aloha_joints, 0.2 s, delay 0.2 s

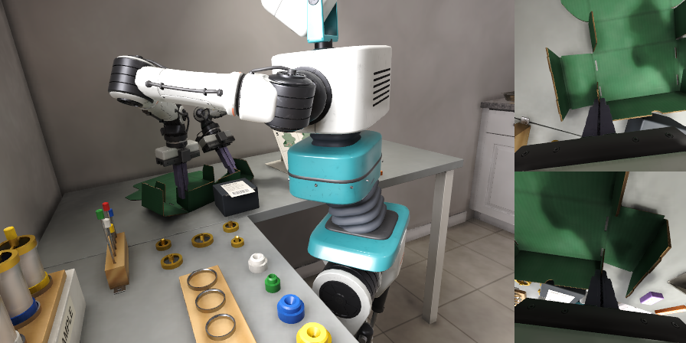R joints 88 11 -111 44 -53 100 -138, 472 -115 63, -55 11 -83, -20 -98 0, 2. L joints 103 23 -118 88 -80 65 -130, 514 111 65, 8 -1 -100, -20 -98 0, 2. Torso joints 397. Base. Camera -226 771 441, 53 -79 -32, -84 -53 -9
[1.806, 0.400, -2.065, 1.542, -1.390, 1.136, -2.277, 0.01, 1.536, 0.186, -1.932, 0.764, -0.921, 1.741, -2.413, 0.02, 0.397, 0.000, 0.000, 0.000]

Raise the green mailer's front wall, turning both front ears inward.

[1.805, 0.403, -2.067, 1.546, -1.397, 1.129, -2.272, 0.00, 1.528, 0.177, -1.933, 0.746, -0.919, 1.750, -2.420, 0.20, 0.397, 0.000, 0.000, 0.000]
